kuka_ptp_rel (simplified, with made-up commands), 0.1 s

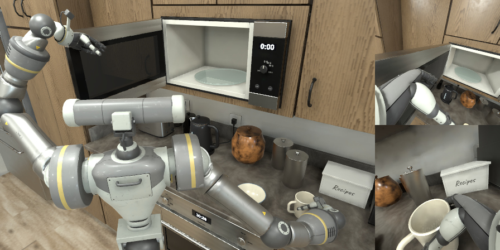R joints -43 39 60 60 125 -54 -20, 171 -712 70, 72 43 -55, 51 -86 0, 81, tips 13 -16 101, 17 91 103, 4 92 104, -10 90 102, -24 88 86. L joints 125 43 -50 96 -74 90 -91, 366 84 746, 0 -77 -63, -100 1 -1, 81, tips 13 10 103, 18 -89 104, 3 -89 105, -11 -90 102, -24 -88 86. Torso joints 371. Camera -664 -98 930, 89 -11 -45, -14 -99 -4

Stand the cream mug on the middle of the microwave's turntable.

R: GRIP(76.0)
R: SET_thumb({thumb_x 0.0, thumb_y 3.3, thumb_z 1.4})
R: SET_middle({middle_x 0.0, middle_y -2.1, middle_z -0.1})
R: SET_ring({ring_x 0.0, ring_y -0.9, ring_z -0.2})
